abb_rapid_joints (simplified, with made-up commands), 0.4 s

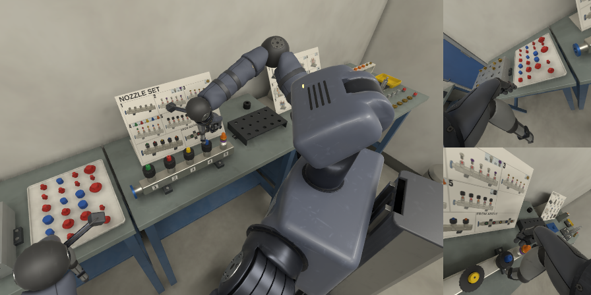R joints 122 26 -118 112 93 -101 148, 477 -173 164, 1 0 -100, 30 -95 0, 56, tips 15 11 124, 24 82 125, 6 83 126, -10 41 63, -22 40 57. L joints 23 65 4 121 63 -93 26, 470 390 168, 0 0 -100, -100 0 0, 96, tips 15 12 123, 21 -106 124, 4 -106 125, -13 -107 122, -28 -104 102. Torso joints 646. Base. Camera 56 360 761, 39 -60 -70, -83 -56 1
T_ROB_R: MoveAbsJ [122.0,26.3,-117.6,111.7,93.5,-101.1,148.5], v10, fine, tool0;
T_ROB_R: g_MoveTo 56.0;
T_ROB_R: Set_thumb [14.7,11.4,124.1];
T_ROB_R: Set_index [24.1,82.1,125.2];
T_ROB_R: Set_middle [6.0,82.6,125.7];
T_ROB_R: Set_ring [-9.9,41.4,63.2];
T_ROB_R: Set_little [-21.7,39.9,56.9];
T_ROB_L: MoveAbsJ [22.6,64.6,4.3,120.9,63.2,-93.2,26.0], v10, fine, tool0;
T_ROB_L: g_MoveTo 96.0;
T_ROB_L: Set_thumb [15.0,12.0,123.1];
T_ROB_L: Set_index [21.1,-105.6,124.2];
T_ROB_L: Set_middle [4.0,-106.2,125.3];
T_ROB_L: Set_ring [-12.6,-106.9,121.5];
T_ROB_L: Set_little [-28.2,-104.4,102.2];
Set_torso [645.6];
Set_base [0.0,0.0,0.0];

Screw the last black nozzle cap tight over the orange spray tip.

T_ROB_R: MoveAbsJ [127.8,43.8,-122.6,119.7,79.9,-93.9,124.1], v300, fine, tool0;
T_ROB_R: g_MoveTo 56.2;
T_ROB_R: Set_thumb [15.2,11.6,124.1];
T_ROB_R: Set_index [24.5,82.5,125.2];
T_ROB_R: Set_middle [5.9,82.8,125.7];
T_ROB_R: Set_ring [-9.9,40.1,66.3];
T_ROB_R: Set_little [-21.0,39.0,58.5];
T_ROB_L: MoveAbsJ [22.2,64.5,4.4,121.0,63.0,-93.1,25.9], v10, fine, tool0;
Set_torso [647.0];
Set_base [0.0,0.1,0.0];
